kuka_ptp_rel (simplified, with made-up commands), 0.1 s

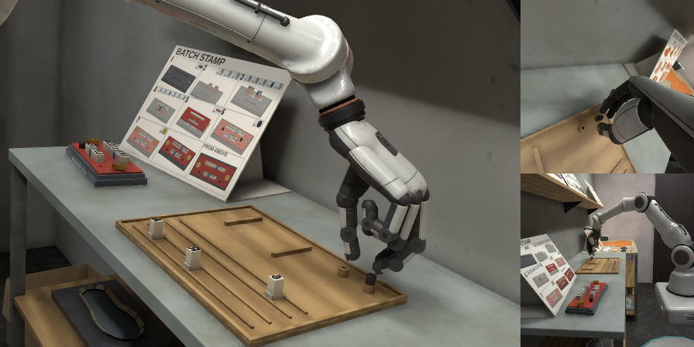R joints 41 37 70 -24 49 7, 631 -508 67, -5 6 -100, 57 -82 -8, 21, tips 22 45 176, 34 87 178, 9 88 178, -14 57 94, -30 56 84. Torso joints 365. Base. Camera 16 -1037 388, 58 76 -27, 81 -58 12

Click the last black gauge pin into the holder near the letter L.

PTP_REL {A1 0.05, A2 0.83, A3 -0.56, A4 0.07, A5 -0.32, A6 0.11}
